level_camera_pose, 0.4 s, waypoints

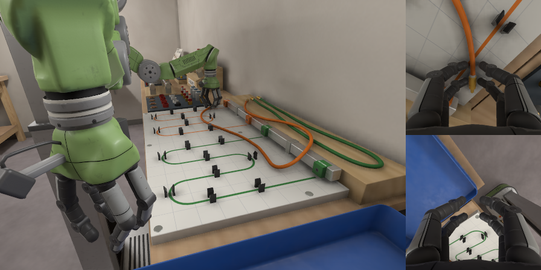R -126 222 215, 0 100 0, -92 0 39, 24, tips 18 -20 147, 18 19 147, -18 20 147, -18 -20 147. L 32 317 1114, 0 100 0, -78 0 63, 18, tips 18 17 146, 18 -17 146, -18 -17 146, -18 16 147. Base. Camera 299, -1 40 92, 100 3 0
R468555304500600500408500539024t500500500i500500500m500500500r500500500 L508579529500600500422500563018t500500500i500500500m500500500r500500500 B500500500

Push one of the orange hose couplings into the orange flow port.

R468556304500600500408500539025 L508580529500600501422500563007t500494500i500506500m500501500r500499500
